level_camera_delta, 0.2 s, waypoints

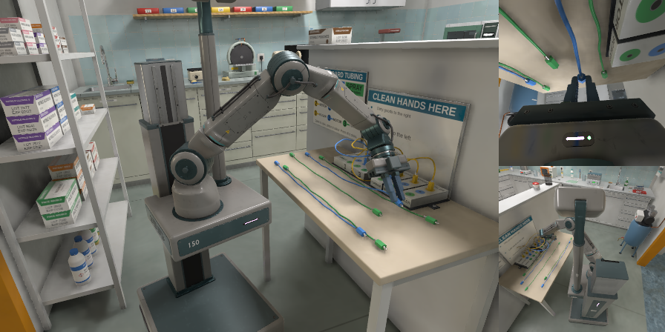R 413 434 779, 14 77 -62, 98 -3 18, 14. Base. Camera 1193, -2 37 93, 100 5 0

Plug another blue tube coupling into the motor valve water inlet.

R494487507521515500486 B500500500
